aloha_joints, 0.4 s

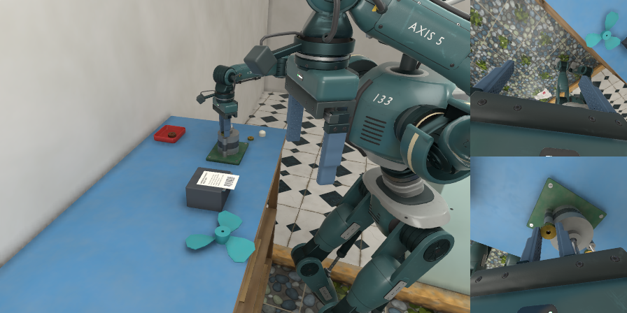R joints 85 66 -83 103 -91 93 -159, 444 -341 114, 0 0 -100, 27 -96 0, 25. L joints 146 48 -120 72 119 -114 20, 441 370 415, 1 0 -100, 0 -100 0, 110. Torso joints 380. Base. Camera 619 746 635, -17 -85 -49, -98 19 1
[2.549, 0.839, -2.103, 1.259, 2.085, -1.985, 0.356, 1.00, 1.484, 1.159, -1.441, 1.803, -1.589, 1.625, -2.776, 0.22, 0.380, 0.000, 0.000, 0.000]

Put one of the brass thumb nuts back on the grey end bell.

[2.549, 0.839, -2.103, 1.258, 2.085, -1.985, 0.356, 1.00, 1.469, 1.160, -1.442, 1.805, -1.600, 1.612, -2.671, 0.14, 0.380, 0.000, 0.000, 0.000]
